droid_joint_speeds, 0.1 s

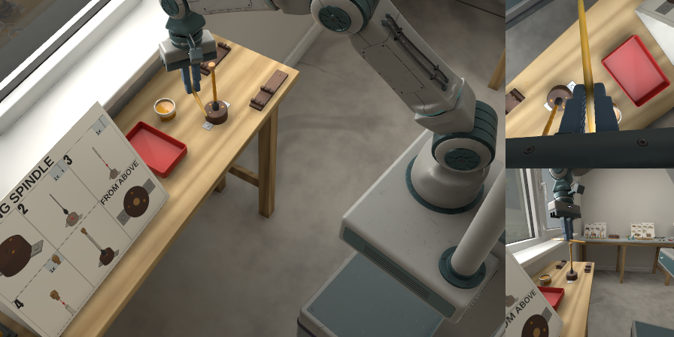R joints -27 39 -12 79 16 68 35, 592 222 233, -12 10 -99, 41 91 5, 9. Torso joints 517. Base. Camera -137 807 1276, 38 -41 -83, -74 -68 -1

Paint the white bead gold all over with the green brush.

[-0.08, -0.04, -0.04, 0.05, -0.13, -0.02, 0.05, 1.00, 0.000, 0.000, 0.000, 0.00]
